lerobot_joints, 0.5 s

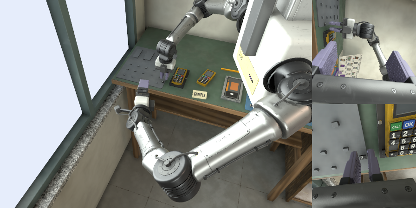R joints 25 67 -60 120 55 -74 -18, 338 -346 901, 0 0 -100, -93 36 0, 17. L joints 67 25 -105 92 20 31 132, 445 -81 1045, -12 -99 0, 0 0 100, 94. Torso joints 468. Base. Camera 433 661 1787, -3 -67 -74, -100 4 1
{"right_j1.pos": 24.6, "right_j2.pos": 67.4, "right_j3.pos": -59.7, "right_j4.pos": 120.0, "right_j5.pos": 54.6, "right_j6.pos": -74.1, "right_j7.pos": -17.9, "right_grip.pos": 18, "left_j1.pos": 67.2, "left_j2.pos": 25.4, "left_j3.pos": -105.2, "left_j4.pos": 92.5, "left_j5.pos": 19.5, "left_j6.pos": 31.4, "left_j7.pos": 132.3, "left_grip.pos": 100, "t1.pos": 468.1, "forward.pos": 0.0, "left.pos": 0.0, "turn_left.pos": 0.0}

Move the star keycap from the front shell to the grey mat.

{"right_j1.pos": 20.4, "right_j2.pos": 69.0, "right_j3.pos": -61.2, "right_j4.pos": 127.9, "right_j5.pos": 49.1, "right_j6.pos": -74.5, "right_j7.pos": -10.1, "right_grip.pos": 22, "left_j1.pos": 67.2, "left_j2.pos": 25.4, "left_j3.pos": -105.2, "left_j4.pos": 92.4, "left_j5.pos": 19.5, "left_j6.pos": 31.5, "left_j7.pos": 132.3, "left_grip.pos": 100, "t1.pos": 468.1, "forward.pos": -0.1, "left.pos": -0.2, "turn_left.pos": 0.0}
